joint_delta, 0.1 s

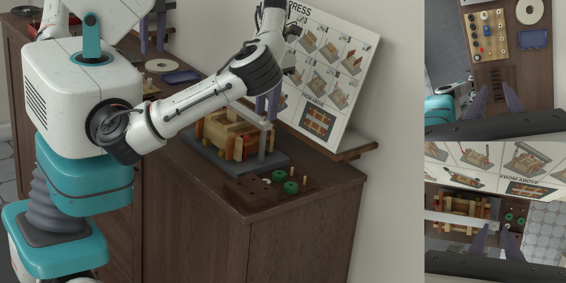R joints 128 29 -108 87 -58 94 -133, 464 -145 171, 0 0 -100, 11 -99 0, 36. L joints 138 64 -108 107 -63 109 -41, 371 331 184, 0 0 -100, 100 10 -1, 41. Torso joints 355. Base. Camera -438 -1458 913, 44 77 -46, 88 -48 5

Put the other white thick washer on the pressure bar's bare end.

R521551500530500522423500 L499500500500500499500500 B500500500
